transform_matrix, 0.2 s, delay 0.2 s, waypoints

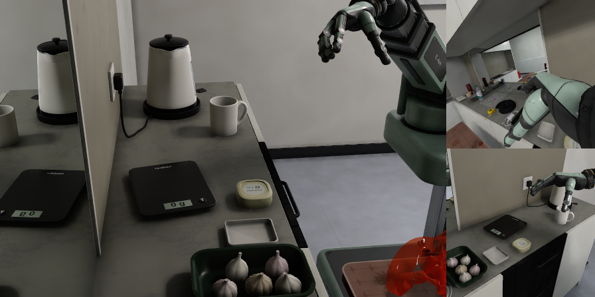R 442 415 1210, -2 81 -59, 94 22 26, 96, tips 15 -12 123, 21 106 124, 4 106 125, -13 107 122. Camera 804 1360 1506, -10 -89 -45, -99 11 0
matrix: -0.341 0.940 -0.023 0.442 0.548 0.219 0.807 0.415 0.764 0.262 -0.590 1.210; gripper: 0.096; thumb: 0.015 -0.012 0.123; index: 0.021 0.106 0.124; middle: 0.004 0.106 0.125; ring: -0.013 0.107 0.122

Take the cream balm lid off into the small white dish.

matrix: -0.341 0.940 -0.023 0.459 0.548 0.219 0.807 0.393 0.764 0.262 -0.590 1.190; gripper: 0.093; thumb: 0.015 -0.007 0.124; index: 0.021 0.101 0.125; middle: 0.004 0.101 0.125; ring: -0.013 0.102 0.122
